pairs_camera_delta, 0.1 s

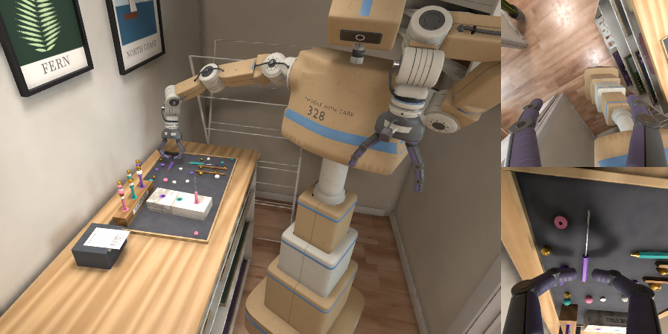R -370 -35 1447, -7 97 22, 99 8 -6, 19, tips 0 -18 130, 0 17 131. L 301 14 696, -3 84 54, -77 -37 52, 126, tips 0 75 146, 0 -74 147. Base. Camera 806, 4 -84 -54

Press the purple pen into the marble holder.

R: position x=+0 y=+0 z=+0 grip=+1 thumb thumb_x=+0 thumb_y=+0 thumb_z=+0 index index_x=+0 index_y=+0 index_z=+0 | L: position x=+0 y=+0 z=+0 rotation rx=+0.1 ry=+0.0 rz=+0.0 | base forward=+0 left=+0 turn_left=+0.0
